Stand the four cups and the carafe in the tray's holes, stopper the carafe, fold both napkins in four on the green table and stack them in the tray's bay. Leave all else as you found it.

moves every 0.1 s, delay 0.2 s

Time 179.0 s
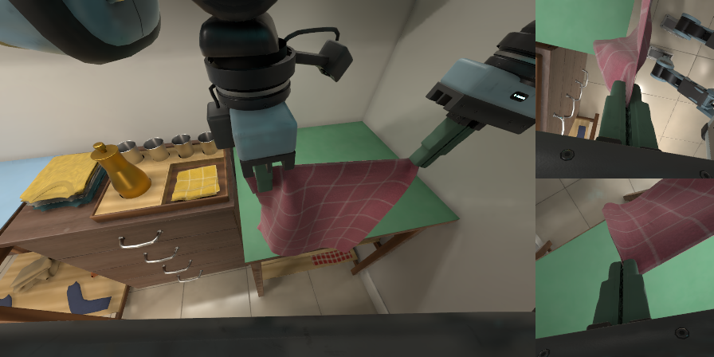C549 R557551306475597495403475507001e628529267 L494551294505600501520500402001e414500289

hold
hold
hold
hold
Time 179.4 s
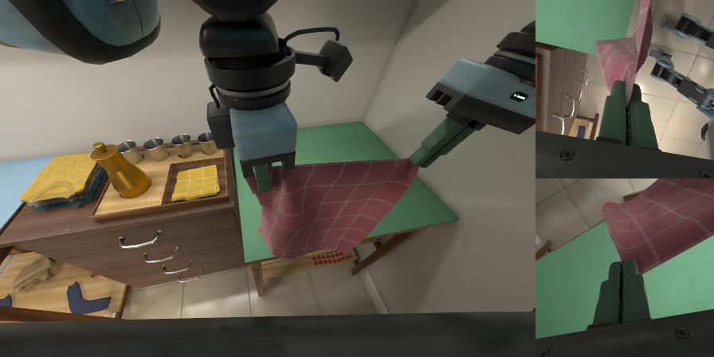C549 R557551306475597495403475507001e628529267 L494551294505600501520500402001e414500289

hold
hold
hold
hold
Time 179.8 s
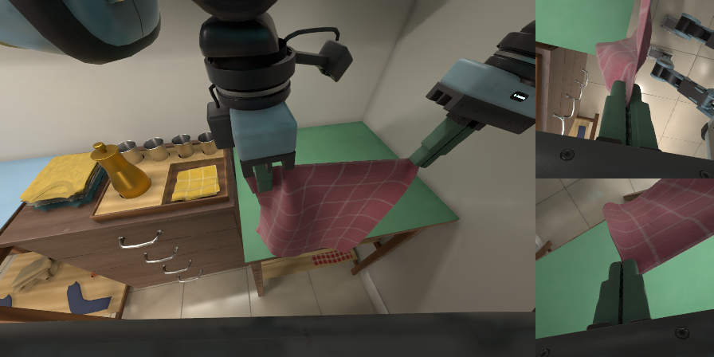C549 R557551306475597495403475507001e628529267 L494551294505600501520500402001e414500289

hold
hold
hold
R503510486 L502509485e502497499
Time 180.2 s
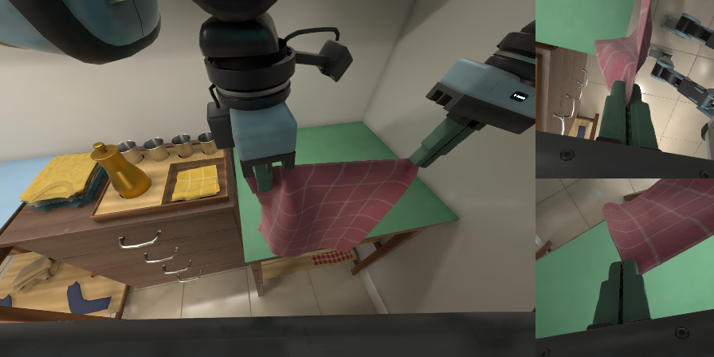C549 R557551306475597495403475507001e628529267 L494551294505600501520500402001e414500289

R506521471 L505521471e505497500
R508533467 L507533467e509502504
R507543473 L506543472e511509508
R503553486 L503553485e511515511
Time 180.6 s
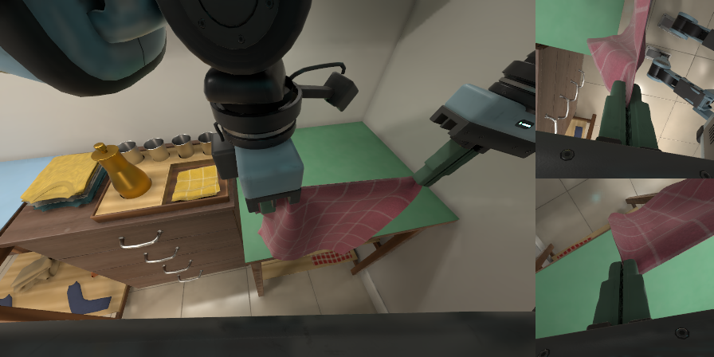C549 R558561297475597495403475507001e633534259 L496560285505600502520501402001e417500290

R500559496 L500559496
R499558504 L498558504
R498555510 L497555510
R496547522 L495547521e499527511
